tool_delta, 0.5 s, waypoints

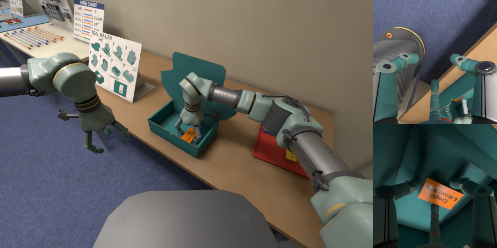R 23 522 427, 0 100 0, -58 0 -82, 61, tips 0 -38 146, 34 20 146, -33 19 146. L -254 412 306, 0 100 -1, -51 1 86, 66, tips 0 41 146, 36 -21 147, -35 -20 147. Base. Head -1 47. Camera 1339, 0 73 68, 100 0 0

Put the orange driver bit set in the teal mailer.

R501501435500500500515t500492501i506503501m493504501 L500500500500500500501t500500500i500500500m500500500 B500500500
